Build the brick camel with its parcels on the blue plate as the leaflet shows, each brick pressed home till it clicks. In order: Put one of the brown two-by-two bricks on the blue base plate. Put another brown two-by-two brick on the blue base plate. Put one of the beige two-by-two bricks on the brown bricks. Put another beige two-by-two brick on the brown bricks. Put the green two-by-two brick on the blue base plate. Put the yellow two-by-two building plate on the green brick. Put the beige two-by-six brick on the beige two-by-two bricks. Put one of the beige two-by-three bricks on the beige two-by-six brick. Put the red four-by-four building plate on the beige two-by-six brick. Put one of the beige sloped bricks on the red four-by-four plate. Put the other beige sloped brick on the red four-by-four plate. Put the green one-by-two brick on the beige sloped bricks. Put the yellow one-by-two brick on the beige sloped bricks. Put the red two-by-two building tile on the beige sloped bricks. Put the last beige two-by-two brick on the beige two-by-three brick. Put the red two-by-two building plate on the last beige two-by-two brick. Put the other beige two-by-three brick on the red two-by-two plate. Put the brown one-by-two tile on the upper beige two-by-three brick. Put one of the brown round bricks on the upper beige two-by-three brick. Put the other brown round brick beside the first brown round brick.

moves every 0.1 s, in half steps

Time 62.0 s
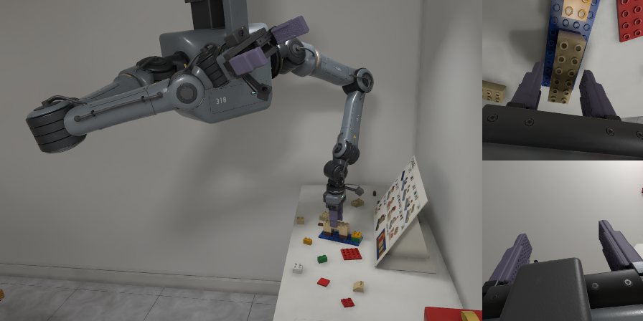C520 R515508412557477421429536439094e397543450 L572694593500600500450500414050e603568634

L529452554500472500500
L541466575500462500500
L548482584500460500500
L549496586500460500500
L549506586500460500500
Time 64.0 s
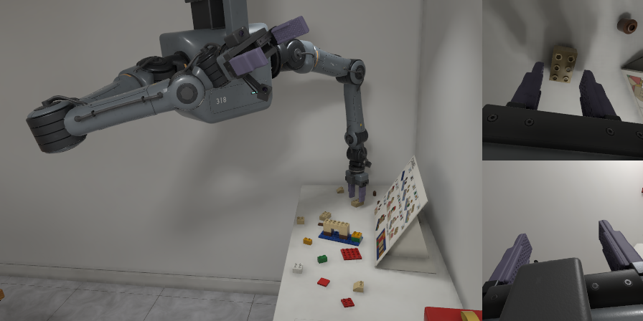C520 R515508412557477421429536439094e397543450 L608703656500600500551500414050e599558647

hold
L500514500
L500530500500500500491
L497534500
L498530501
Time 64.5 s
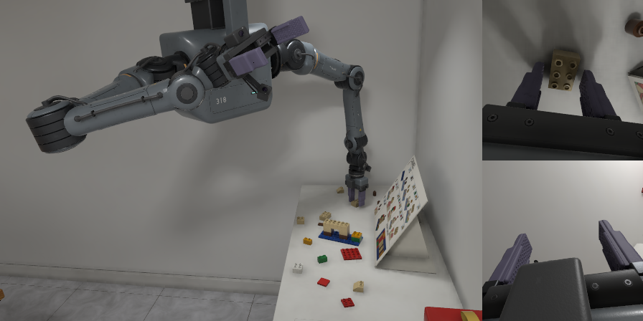C520 R515508412557477421429536439094e397543450 L608709656500600500551500414050e598564646

L500516500e500516487
Le504506492
L502500499
L500500503500500500460
hold
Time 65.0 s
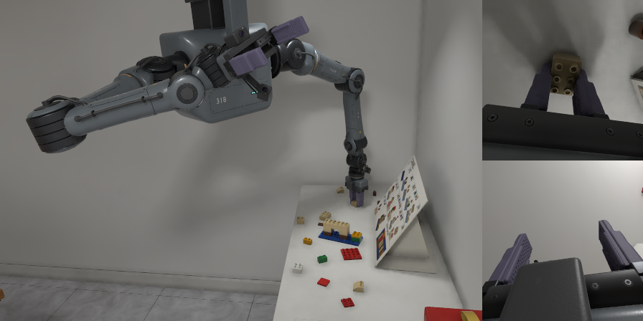C520 R515508412557477421429536439094e397543450 L608710656500600500551500414031e597566645

L500500500
hold
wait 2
L499484498
L497466492500502500500
L489456470500516500500
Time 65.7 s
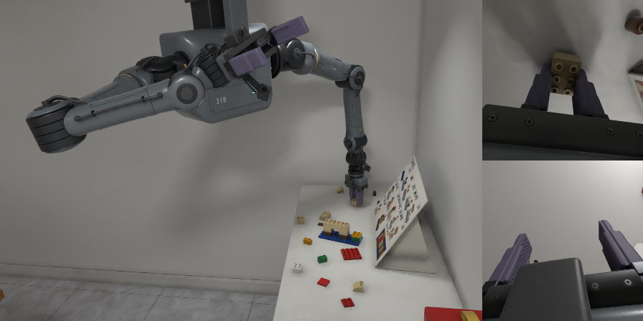C520 R515508412557477421429536439094e397543450 L607707655500600500550500413031e599562646

L479454443500530500500
L469462421500536500500
L464470411498538501500
L463476410498540501500
L462480408500542500500
